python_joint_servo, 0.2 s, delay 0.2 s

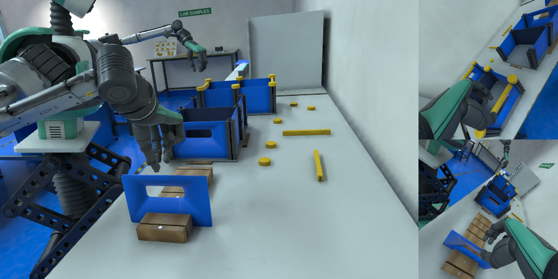R joints 136 118 -111 107 118 -95 -71, 306 -457 952, 2 7 -100, 36 93 7, 18, tips 15 30 124, 24 63 125, 6 63 125, -10 40 66, -21 39 60. L joints 137 83 -120 88 119 -70 -44, 500 431 1008, 0 -1 -100, -70 71 0, 26, tips 15 -26 124, 23 -67 126, 6 -67 125, -10 -40 66, -21 -39 59. Torso joints 216. Base. Camera 344 -993 1184, 11 93 -35, 98 -16 -10
right.servo_j([2.368, 2.064, -1.940, 1.872, 2.051, -1.653, -1.238])
right.gripper.move(0.018)
right.move_thumb(0.015, 0.030, 0.124)
right.move_index(0.024, 0.063, 0.125)
right.move_middle(0.006, 0.063, 0.125)
right.move_ring(-0.010, 0.040, 0.066)
right.move_little(-0.021, 0.039, 0.060)
left.servo_j([2.386, 1.453, -2.091, 1.530, 2.084, -1.227, -0.775])
left.gripper.move(0.026)
left.move_thumb(0.015, -0.026, 0.124)
left.move_index(0.023, -0.067, 0.126)
left.move_middle(0.006, -0.067, 0.125)
left.move_ring(-0.010, -0.040, 0.066)
left.move_little(-0.021, -0.039, 0.059)
torso.move(0.216)
base.move(0.000, 0.000, 0.000)

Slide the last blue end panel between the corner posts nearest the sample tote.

right.servo_j([2.357, 2.074, -1.956, 1.876, 2.043, -1.635, -1.254])
right.gripper.move(0.015)
right.move_thumb(0.015, 0.033, 0.124)
right.move_index(0.024, 0.062, 0.125)
right.move_middle(0.006, 0.062, 0.125)
right.move_ring(-0.010, 0.040, 0.065)
right.move_little(-0.021, 0.039, 0.059)
left.move_thumb(0.015, -0.027, 0.124)
left.move_ring(-0.010, -0.040, 0.067)
left.move_little(-0.021, -0.038, 0.060)
